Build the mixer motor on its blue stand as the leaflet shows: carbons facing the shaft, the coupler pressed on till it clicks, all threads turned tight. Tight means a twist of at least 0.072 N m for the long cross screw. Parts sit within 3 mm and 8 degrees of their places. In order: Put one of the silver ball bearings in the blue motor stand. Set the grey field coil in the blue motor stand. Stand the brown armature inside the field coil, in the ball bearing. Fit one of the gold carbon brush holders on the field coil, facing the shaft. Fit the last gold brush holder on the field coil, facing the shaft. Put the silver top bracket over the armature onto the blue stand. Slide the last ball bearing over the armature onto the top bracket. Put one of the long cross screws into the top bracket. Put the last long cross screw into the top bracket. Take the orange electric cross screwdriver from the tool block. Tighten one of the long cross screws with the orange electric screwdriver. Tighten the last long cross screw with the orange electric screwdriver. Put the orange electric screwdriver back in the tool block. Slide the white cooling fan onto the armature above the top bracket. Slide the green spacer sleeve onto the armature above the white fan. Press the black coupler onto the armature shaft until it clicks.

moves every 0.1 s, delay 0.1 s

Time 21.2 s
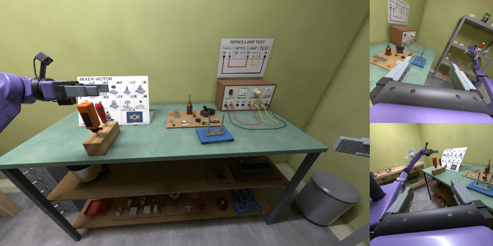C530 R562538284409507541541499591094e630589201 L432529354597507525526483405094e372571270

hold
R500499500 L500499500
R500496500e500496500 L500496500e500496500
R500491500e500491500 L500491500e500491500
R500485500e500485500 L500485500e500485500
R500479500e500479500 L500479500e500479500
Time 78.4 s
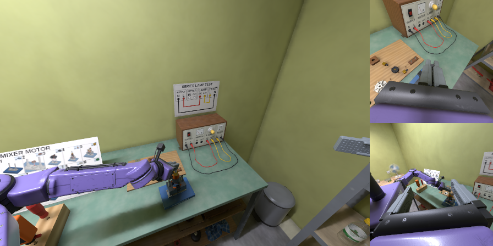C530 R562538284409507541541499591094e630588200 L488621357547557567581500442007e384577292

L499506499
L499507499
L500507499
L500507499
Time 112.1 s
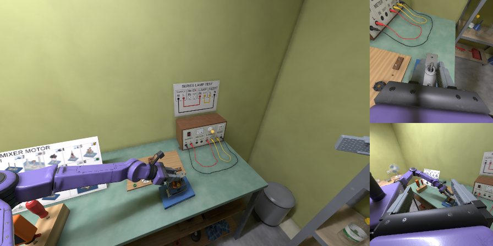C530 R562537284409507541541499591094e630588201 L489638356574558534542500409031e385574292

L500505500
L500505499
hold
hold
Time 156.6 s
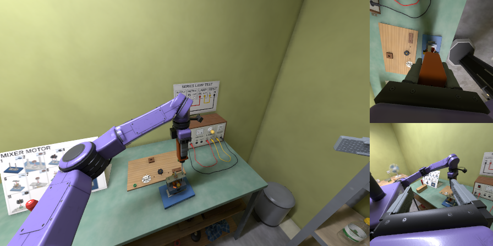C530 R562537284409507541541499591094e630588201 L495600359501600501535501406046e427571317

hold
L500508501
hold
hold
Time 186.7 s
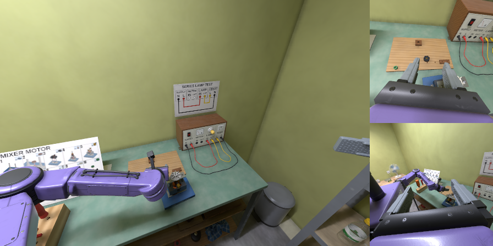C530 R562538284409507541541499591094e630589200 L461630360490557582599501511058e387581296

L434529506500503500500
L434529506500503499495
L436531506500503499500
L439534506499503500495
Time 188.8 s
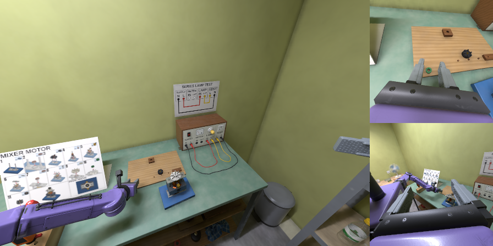C530 R562538284409507541541499591094e630589200 L427660364496557582600500505037e373587274

L499520504
L500518501
L499514500
hold
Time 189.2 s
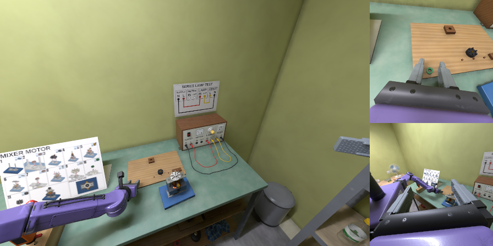C530 R562538284409507541541499591094e630589200 L427666366496557582600500505037e375588277

L500504500
hold
L500500500499500500464
hold
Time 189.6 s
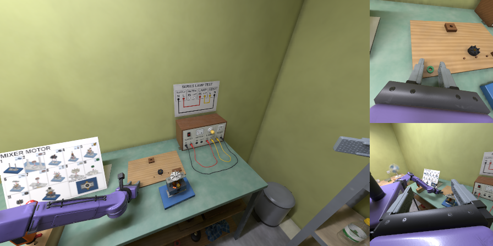C530 R562538284409507541541499591094e630589200 L427668366496557582600500505037e375589278

hold
hold
hold
hold
L500487500
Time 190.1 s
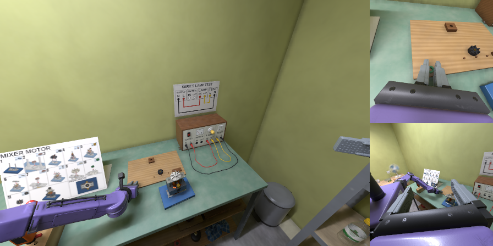C530 R562538284409507541541499591094e630589200 L427668366496558581600500505016e375588278

L501473500
L506456499
L515446498500501500500
L532448495500503500500
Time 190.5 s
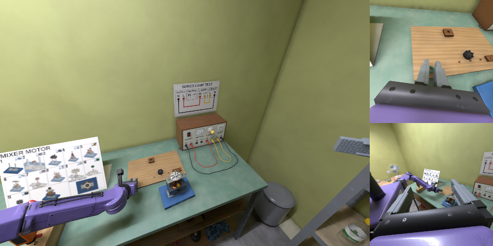C530 R562538284409507541541499591094e630589200 L428657366496558581600500505016e373586274

L547454494500504500500
L560462492500504500500e513497527
L566465491500505500500e519496536
L568467490500505500500e525497541
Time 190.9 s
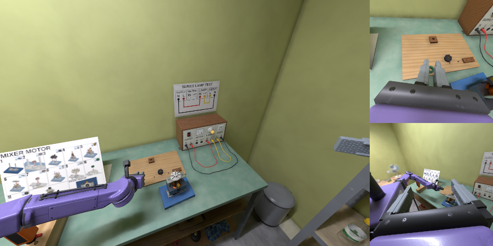C530 R562538284409507541541499591094e630588200 L445643364499558582600500501016e375585279

L568467490500505500500
L568468489500505500500
L568467490500505500500
L567468490500505500500
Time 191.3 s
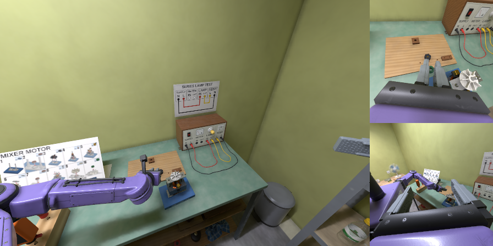C530 R562538284409507541541499591094e630589200 L466633360504558581600500495016e385582294

L565470491500505500500
L553480492
L539491493
L521499496
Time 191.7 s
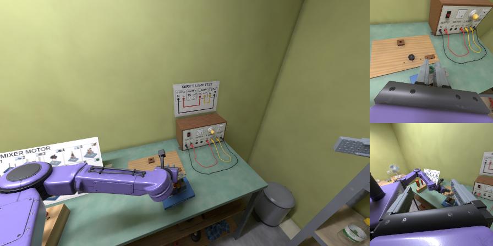C530 R562538284409507541541499591094e630589200 L484625358507558581600500491016e398578305

L510501498500501499500
hold
L501500500500501500500
L500500500
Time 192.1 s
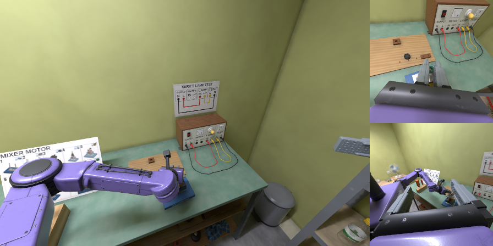C530 R562538284409507541541499591094e630589200 L487625357508558581600500490016e400578307

hold
L500501500
L499503501
L499505501
L499507501
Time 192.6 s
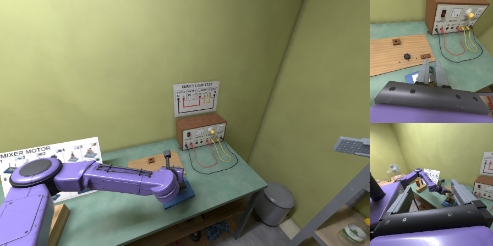C530 R562538284409507541541499591094e630589200 L487626357508558581600500490016e400578307

L499508500
L500508500
L500507500
L500507500
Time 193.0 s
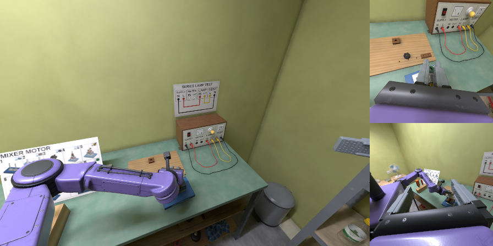C530 R562538284409507541541499591094e630589200 L487628358508558581600500490016e401579307

L500507500
L500508500
L500508500
L500507500
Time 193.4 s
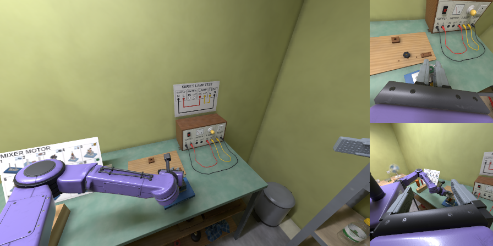C530 R562538284409507541541499591094e630589200 L487631358508558581600500490016e401580307

L500506500
hold
hold
hold
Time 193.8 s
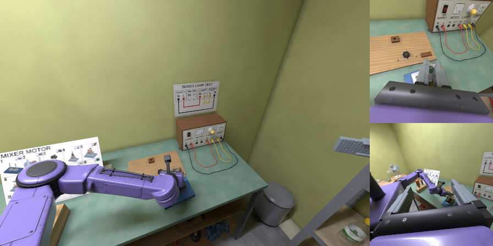C530 R562538284409507541541499591094e630589201 L487632358508557582600500490016e401580307

L500500500500500500500
hold
hold
hold
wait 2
